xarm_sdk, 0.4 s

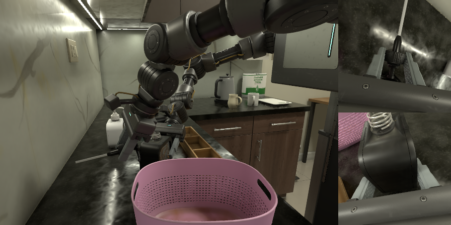R 618 5 48, 41 81 -43, 89 -45 -1, 64. L 724 117 116, 47 -14 -87, 27 -92 29, 33. Camera 651 585 331, -11 -96 -25, -99 12 -3
right.set_servo_cartesian([618.3, 4.9, 47.9, -179.1, -64.7, 62.1])
right.set_gripper_position(492)
left.set_servo_cartesian([724.3, 116.9, 116.1, 161.5, -23.4, 23.9])
left.set_gripper_position(258)

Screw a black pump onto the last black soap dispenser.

right.set_servo_cartesian([618.5, 4.9, 47.7, -179.3, -64.8, 62.3])
right.set_gripper_position(417)
left.set_servo_cartesian([689.0, 81.8, 211.3, 143.6, -0.3, 61.1])
left.set_gripper_position(0)
